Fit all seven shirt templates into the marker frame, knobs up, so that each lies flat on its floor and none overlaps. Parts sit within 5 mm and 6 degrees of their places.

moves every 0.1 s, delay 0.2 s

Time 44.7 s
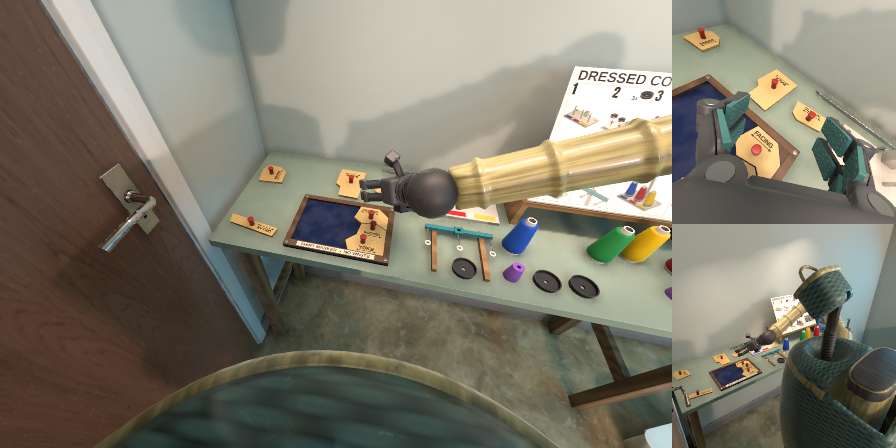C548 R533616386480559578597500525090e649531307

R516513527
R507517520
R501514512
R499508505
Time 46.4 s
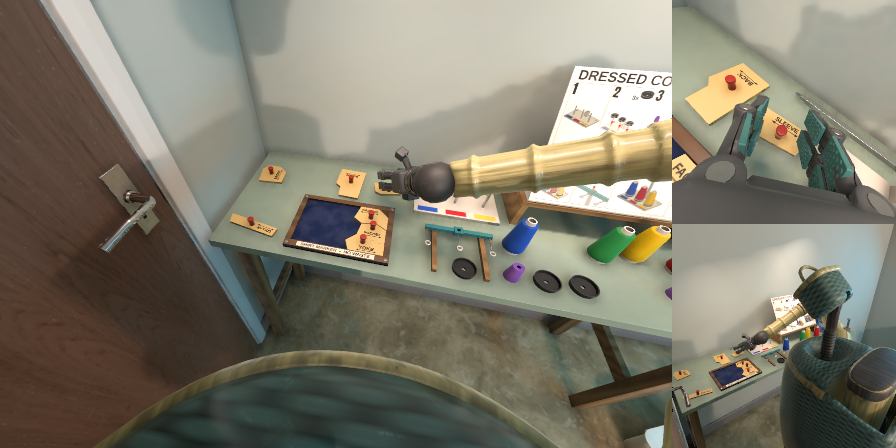C548 R543630408481559579597500524050e649542312

R499502502
hold
R499500500
R499500500500500500472
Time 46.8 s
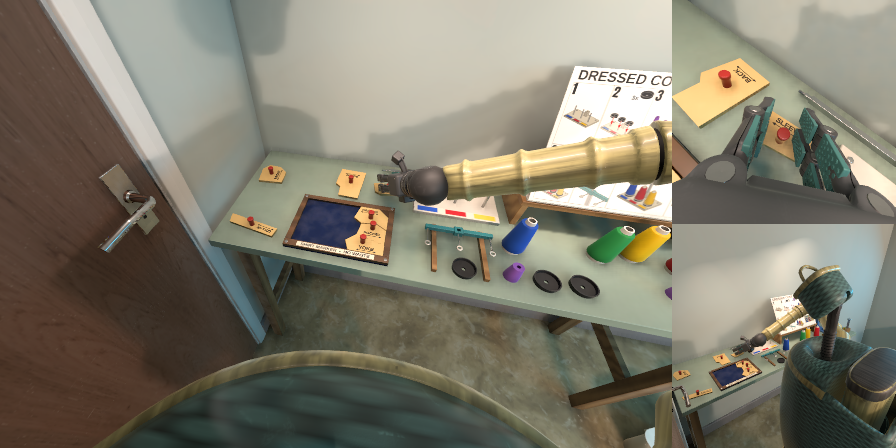C548 R542634410481559579597500524035e647545315

hold
hold
hold
hold
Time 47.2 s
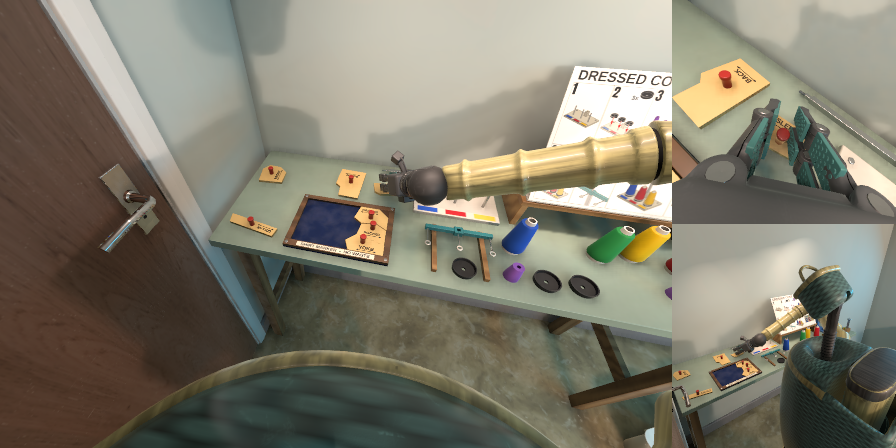C548 R542634410481559579597500524015e647545315

hold
R501500499
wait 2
R499499501
hold
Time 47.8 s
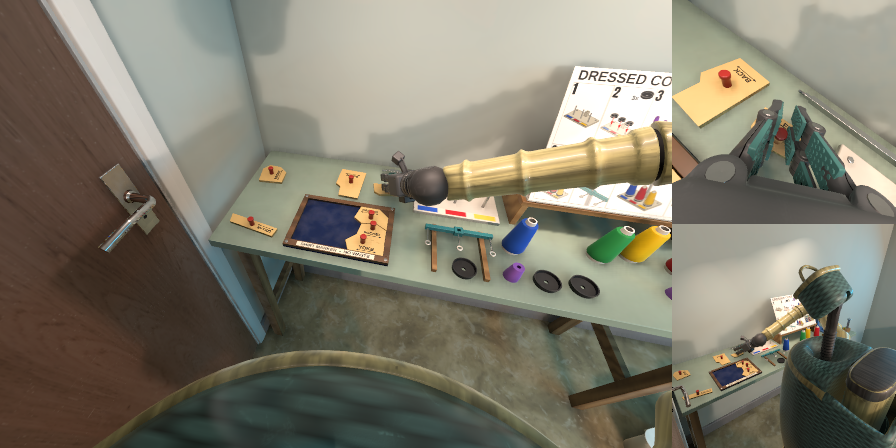C548 R542634410481559579597500524014e647545315

R499498500
R499489499
R498477498
R493469494
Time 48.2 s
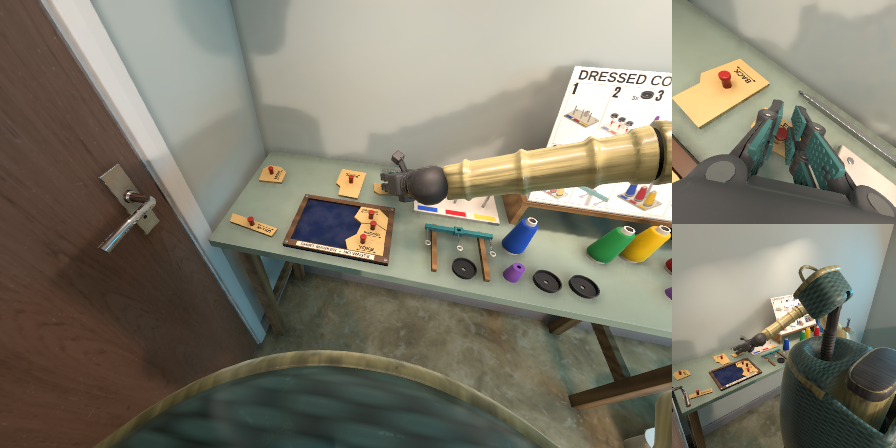C548 R542633410481559579597500524014e647545315

R485467490500501500500
R474473484500503500500
R465481478500504500500
R461487475500504500500
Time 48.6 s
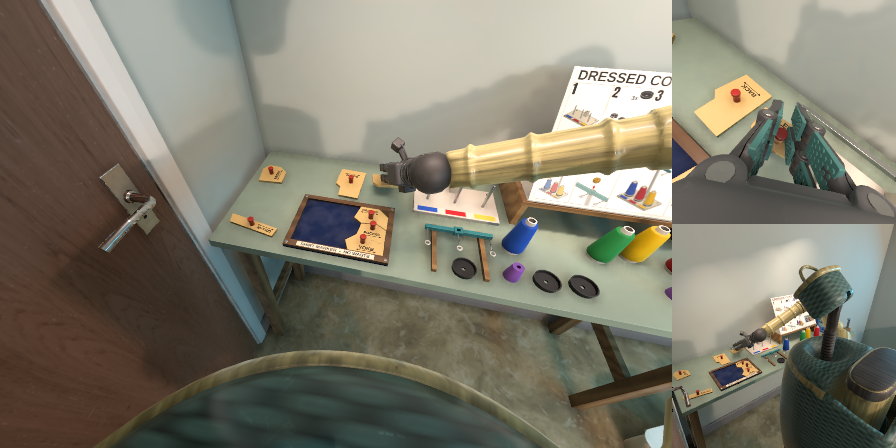C548 R539622408481558579597500523014e646536313

R460491474500503500500
R458496473500503500500
R460501474500503500500
R464508477500503500500
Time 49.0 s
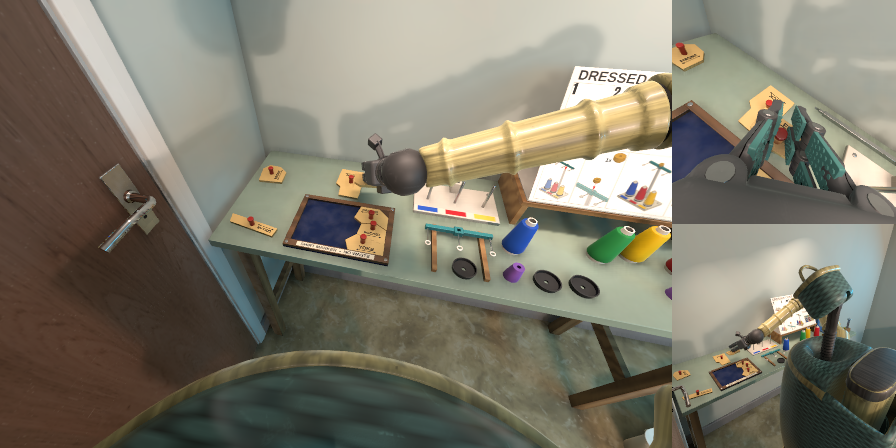C548 R523615397485559580598500518014e635530319

R471516482500502500500
R481523488500501500500e475510520
R490526493500501500500
R496521497
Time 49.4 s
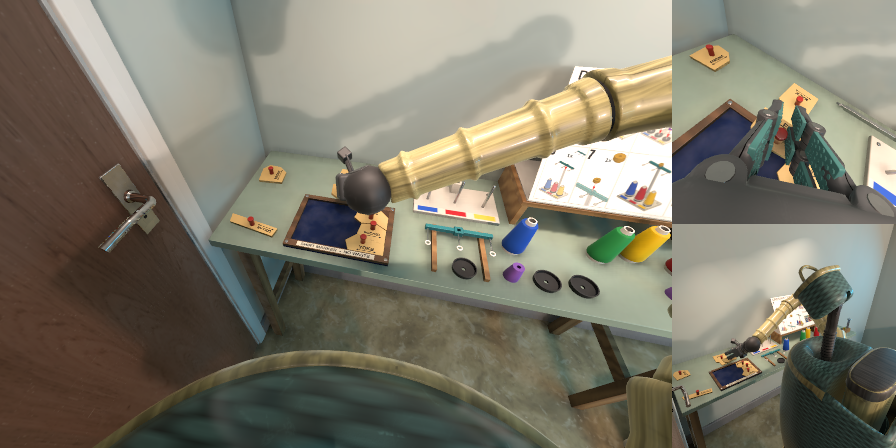C548 R508619387489559580599500514014e621530330

R499516499
R499508500
hold
hold
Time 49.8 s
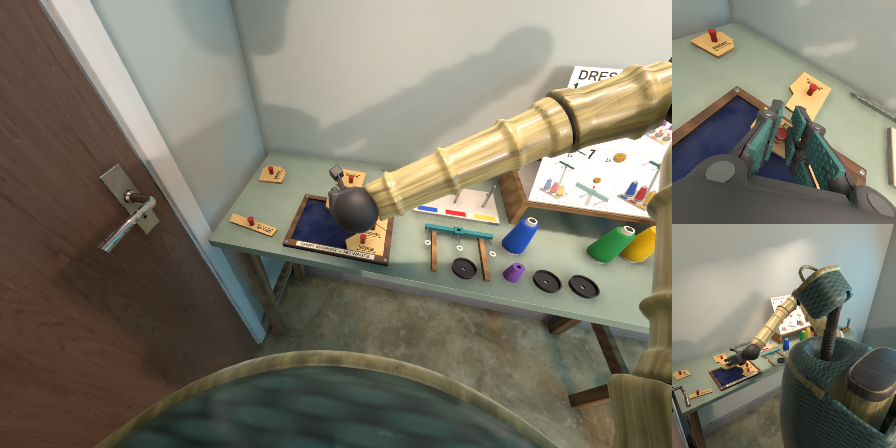C548 R505628386490558580599500513014e616535335

hold
R501500500
hold
hold
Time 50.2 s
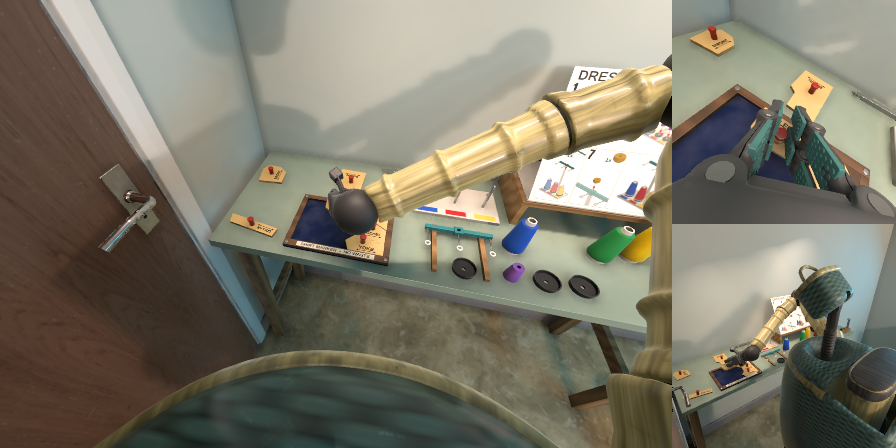C548 R505629386490559580599500513014e616536335

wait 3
R501501499
R501502499
R501504500
R499505500500499500500
R499505500
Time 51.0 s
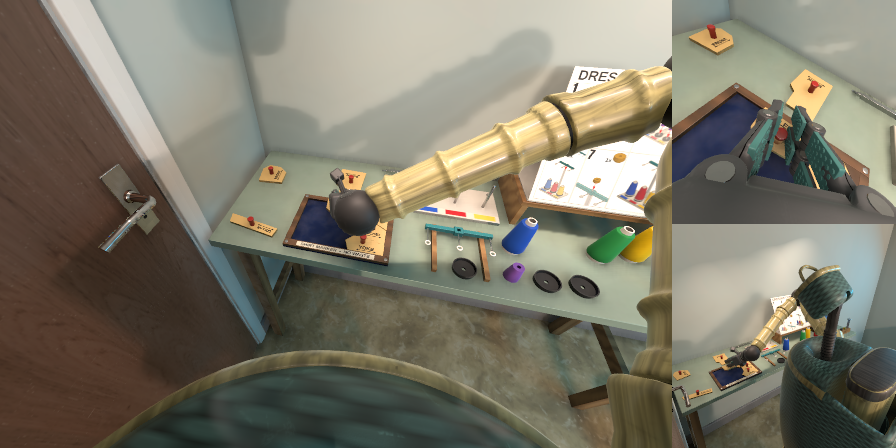C548 R506629385489559580599500513014e616536335

R500504500
R501504501
R502503501
R502502501
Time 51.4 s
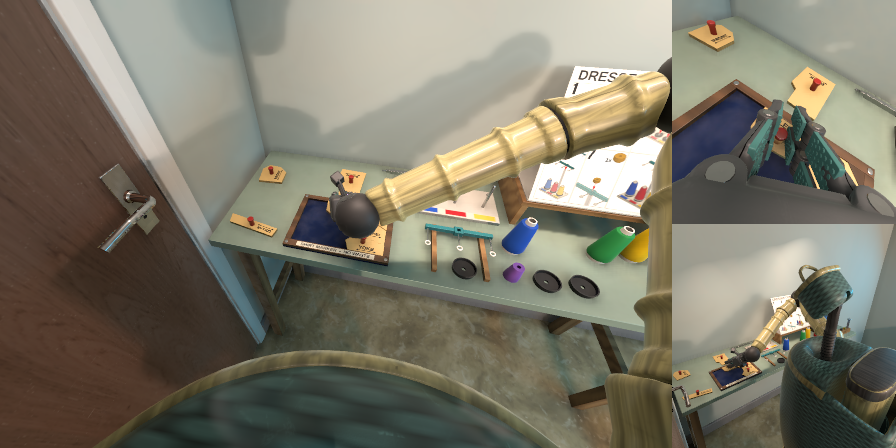C548 R506631386489559580599500514014e616538336

hold
hold
hold
R500500500500500500513
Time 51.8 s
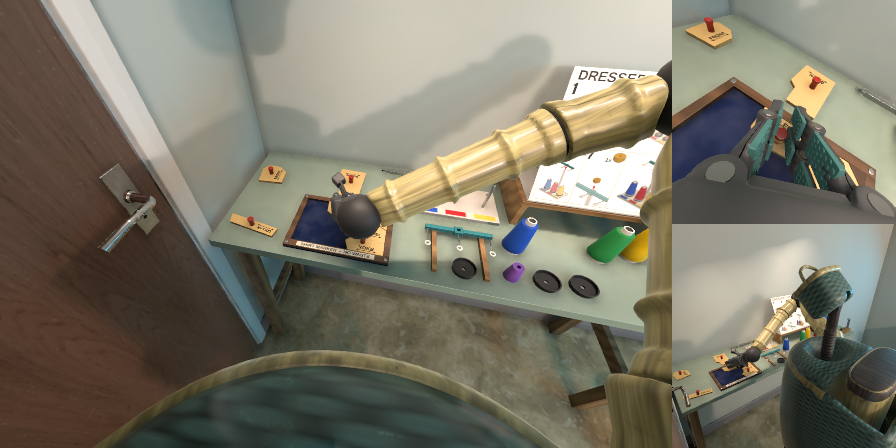C548 R506632386489559580599500514014e617539336

hold
hold
hold
R500493500
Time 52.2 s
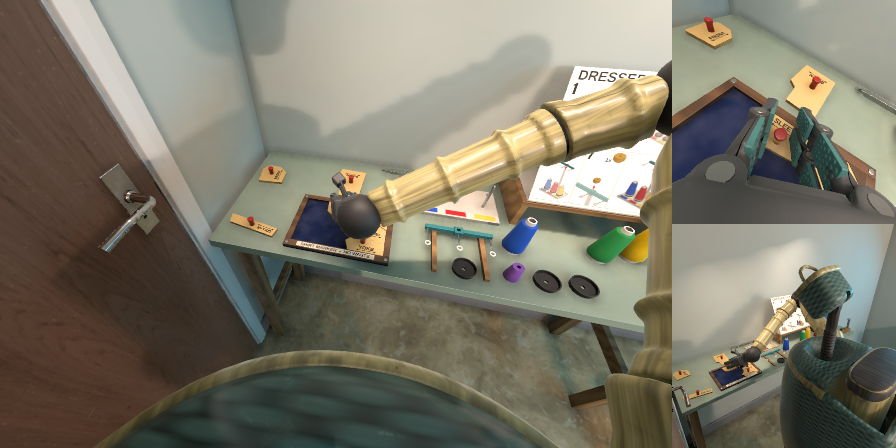C548 R506632386489559580599500514027e617539336

R500482500
R497473499500498500540
R492470497500493500540
R486474496500486499540
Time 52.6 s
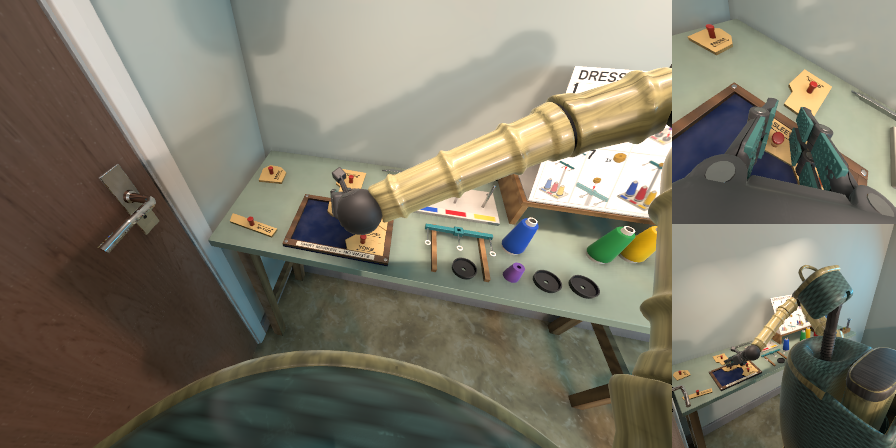C548 R506627386488559580599500514027e618536334

R480479497500479499540
R475485497500474500540
R473490497499472500500
R473492497499472500500
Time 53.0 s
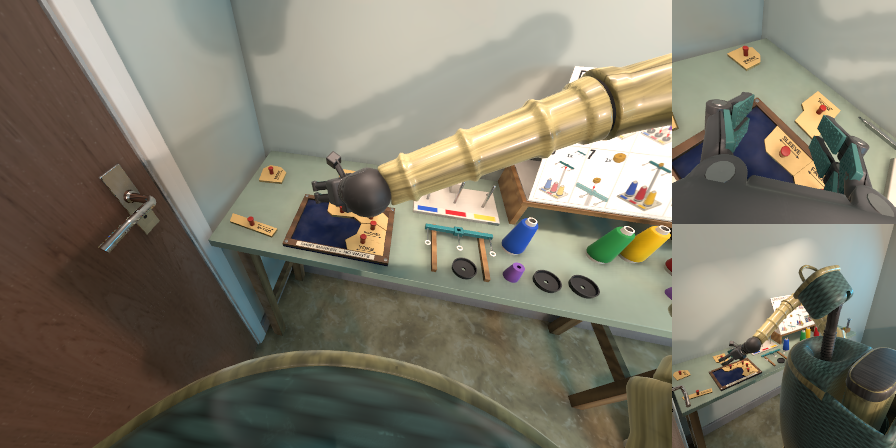C548 R499617385470559575593499537093e621529329

R473494497499471500500
R474496497500471500500
R473496497500471500500
R473497496499471500500
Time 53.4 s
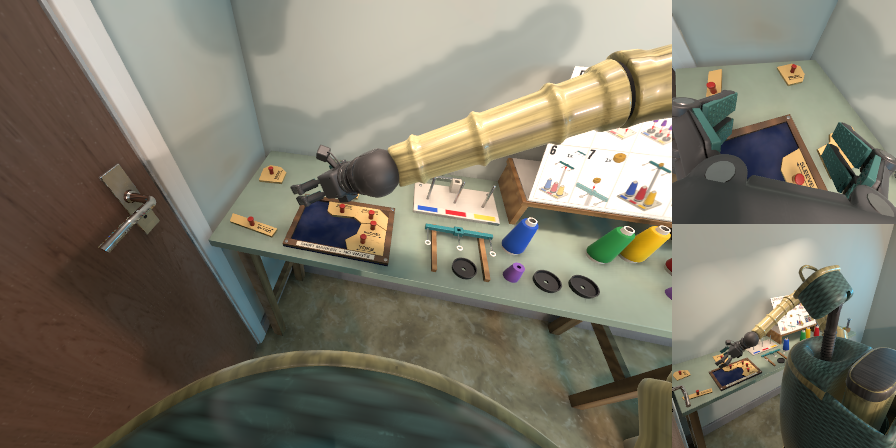C548 R488614383443560556570499571111e624524325

R473498496499471500500
R473499497500472500500
R474499497500472500500
R474500497499472499500e451484510
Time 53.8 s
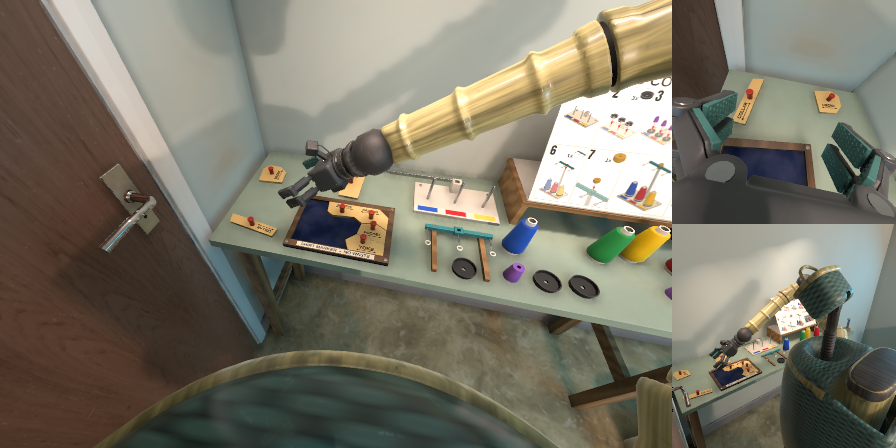C548 R476613382425559528535500594111e612512324

R474502496499472499500e453494514
R473504496500472499500
R473506495500472500500
R473509494500475500500
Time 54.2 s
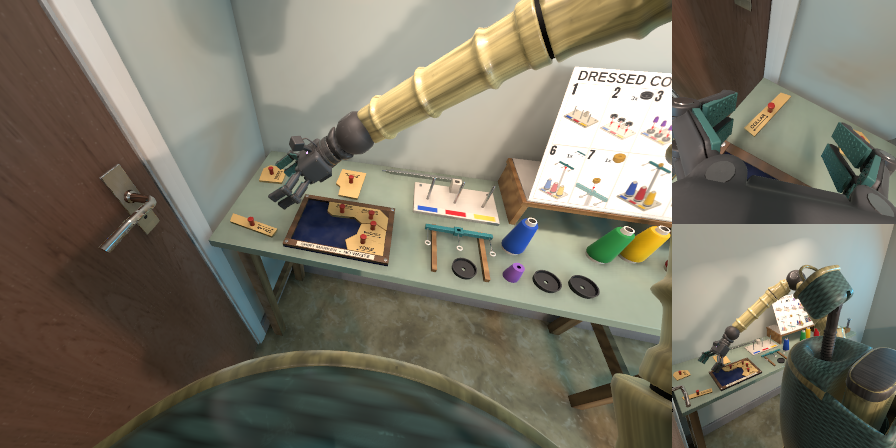C548 R465613381420560495494500600111e591505328

R475513494500480500500
R479515494500487500500
R484514494500493500500
R491510496
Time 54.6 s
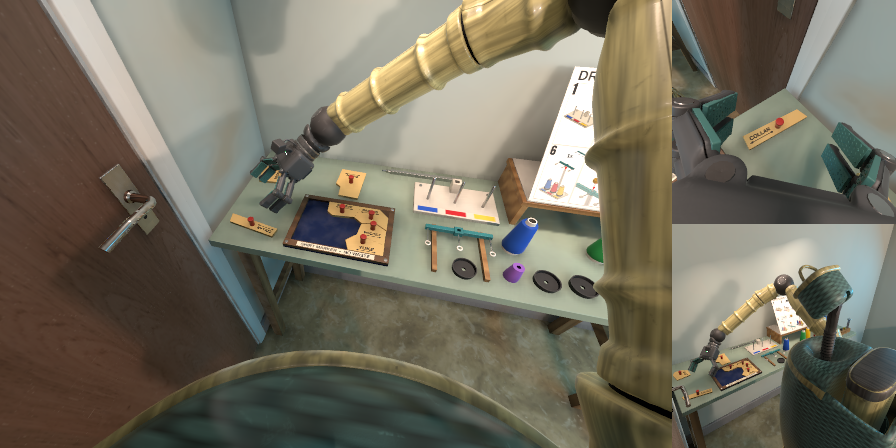C548 R454617378427560469460500592111e574511336

R497504498
R500500500500500500500
hold
hold
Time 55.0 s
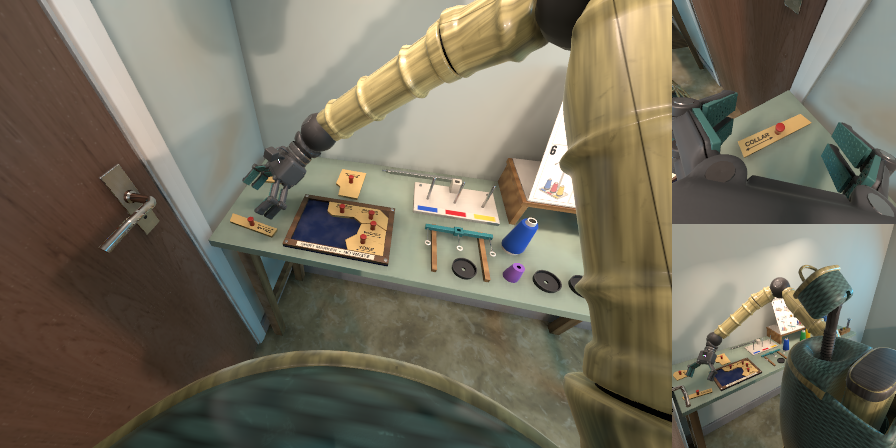C548 R450621377428560466457500590111e569515339

hold
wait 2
R495509498500500500460
R490518496500500500460
R486523495500500500460
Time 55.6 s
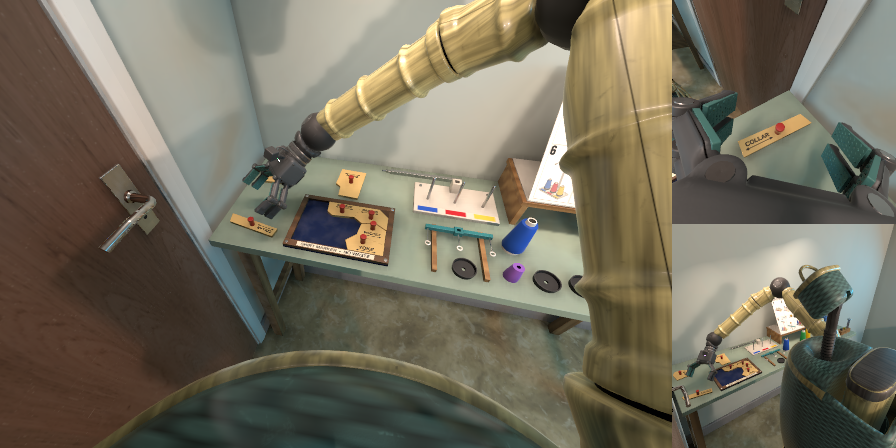C548 R450621377428560466457500590111e569515339

R486522495500500500460
R490518496500500500461
R493513497
R496507498
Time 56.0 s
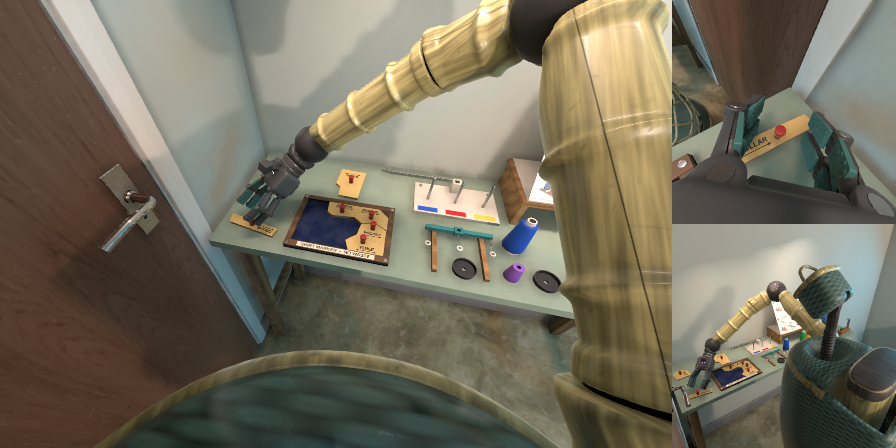C548 R445629375428560465457500590060e565520343

R497503498
hold
hold
R500500500500500500471
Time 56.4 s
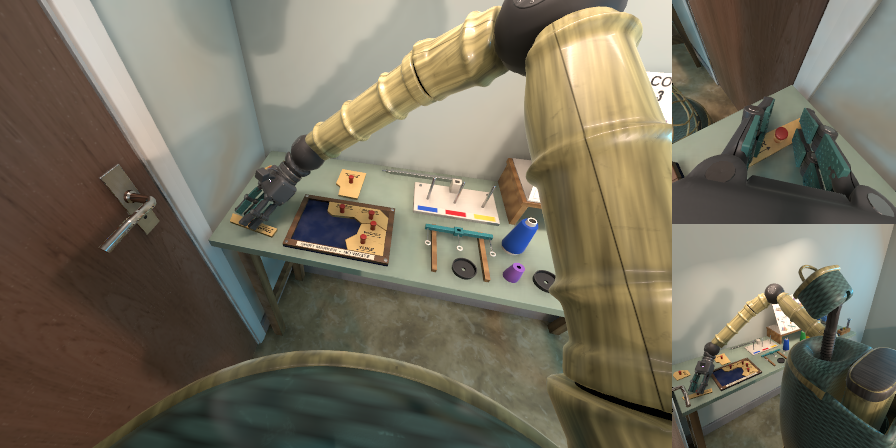C548 R443633374428560465457500590036e563523344

hold
hold
hold
hold
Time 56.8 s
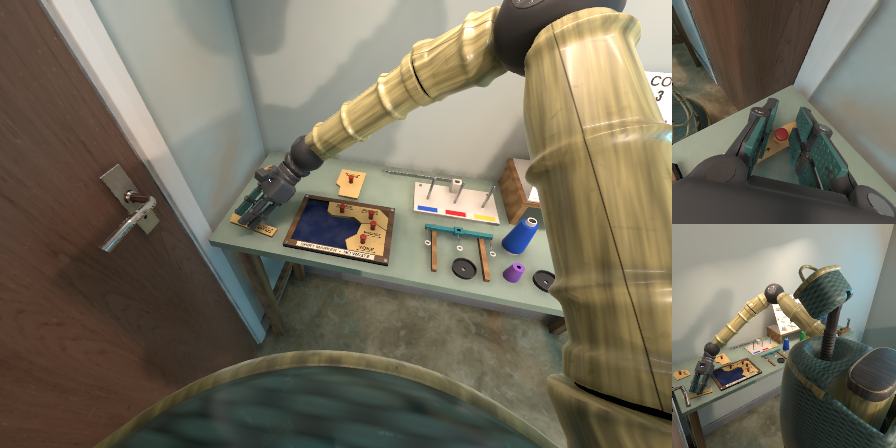C548 R443633374428560465457500590016e563523344

hold
R500488500500501500500
R501478500500503500500
R504477499501509499500
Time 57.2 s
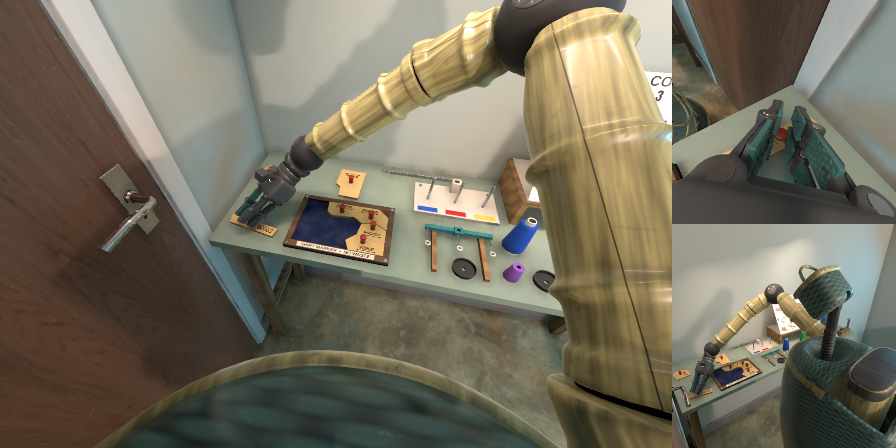C548 R443633374428560465457500590014e563523344

R507483498501515498500
R510488498501521498500
R512492497501525498500
R513494497500527498500
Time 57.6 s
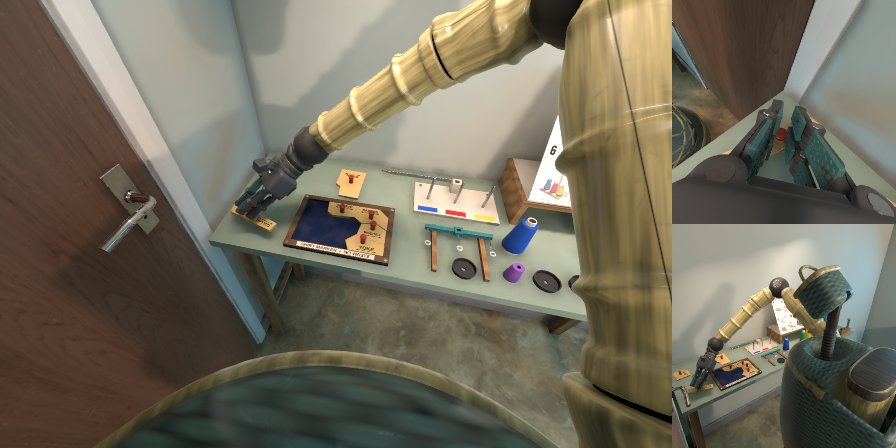C548 R445625374425562479472500596014e567514339

R514494498500527497500
R514494498500527497500
R515494497500528498500
R515494497500528499500e530512500
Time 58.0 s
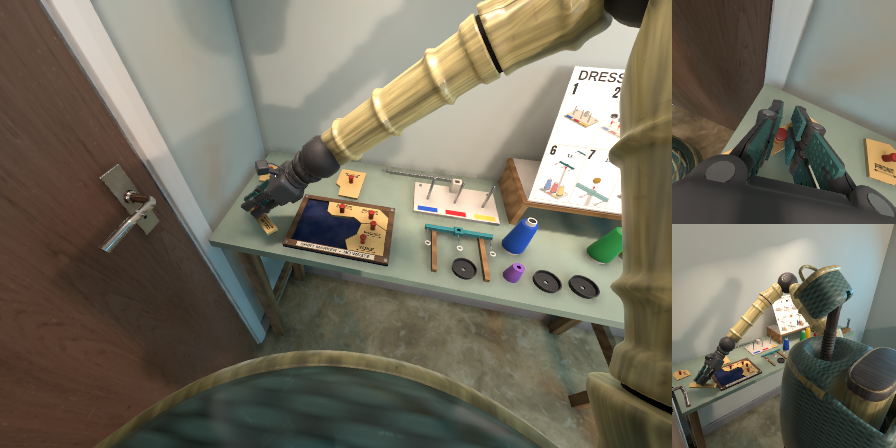C548 R451622373425565509512500599014e579508334

R515495497499528499500e523513502
R514495497499528499500
R514496496500528499500
R515496497500528499500
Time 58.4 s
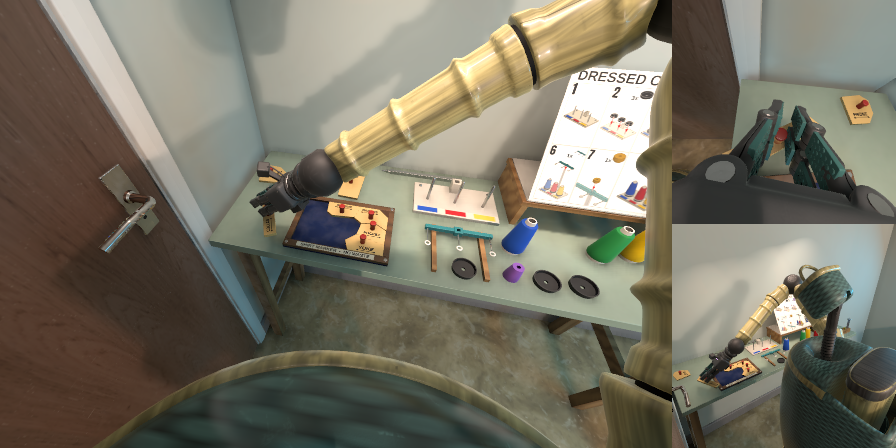C548 R458620371436567538552500586014e591512333

R515497497500528500500
R514498496501528500500e481498504
R514499496501528500500e474494504
R514500495501529500500e468493504
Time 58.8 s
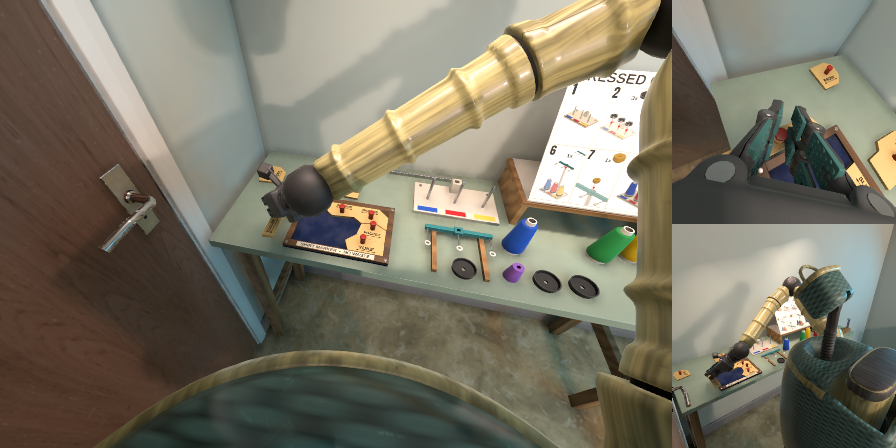C548 R465618370457568560582500558014e592515335

R514501495501528500500e466494504
R514502495501528500500
R515502496501529500500
R515503496502529499500
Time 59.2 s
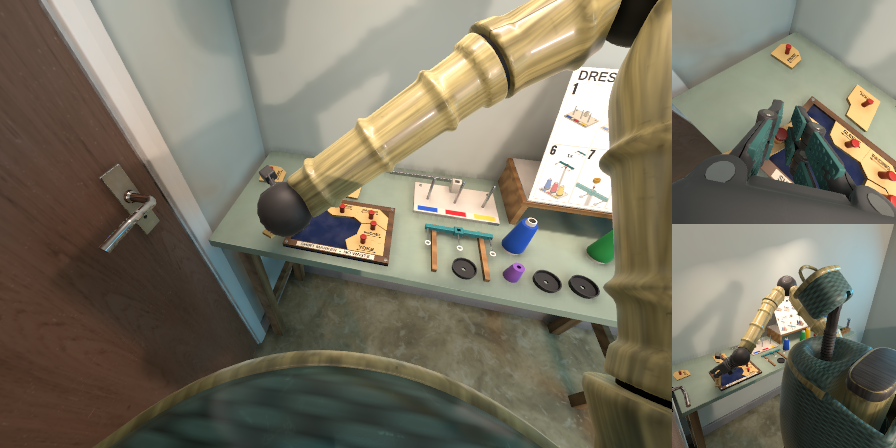C548 R472618367485567573598500520014e581513337

R515504495502528499500
R515504494502528499500
R516504495502528499500
R515504495502528499500e472505503
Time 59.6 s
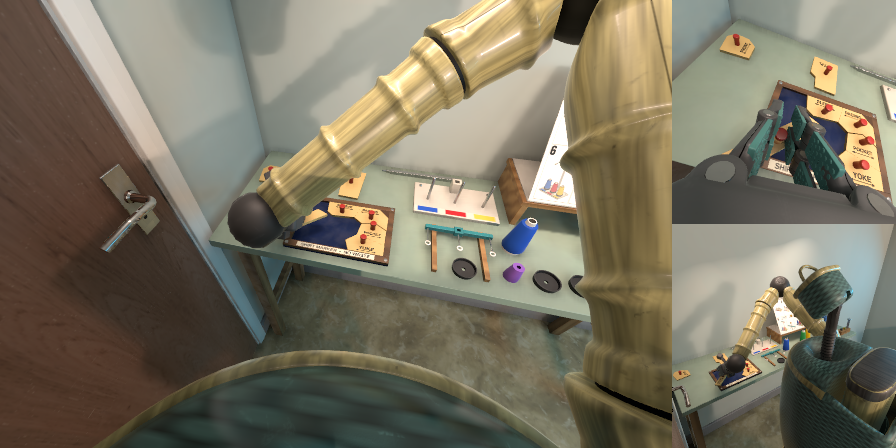C548 R480620365517565574598500478014e568513339

R515504495502529499500e475506503
R515504494501527499500e479508504
R514506495501525498500e477499500
R511509496501521498500e473493495
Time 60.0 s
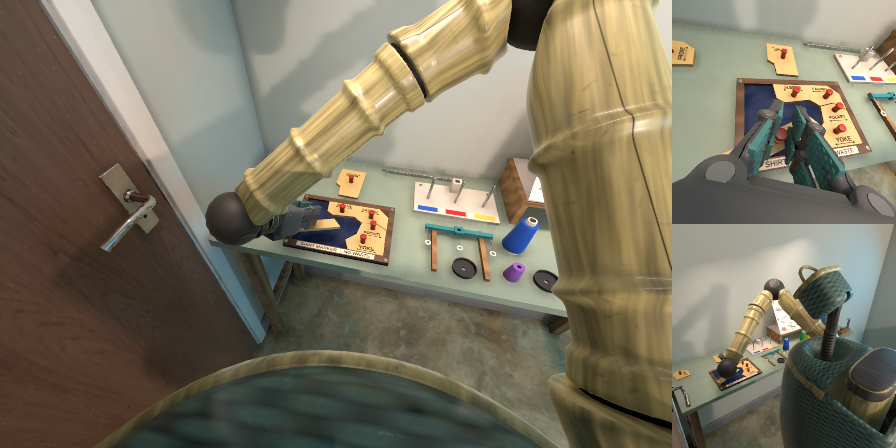C548 R487621362547562563580500440014e558515340

R507513497501516499500e478498497
R504516498501510500500
R503516500
R501509500500501500500
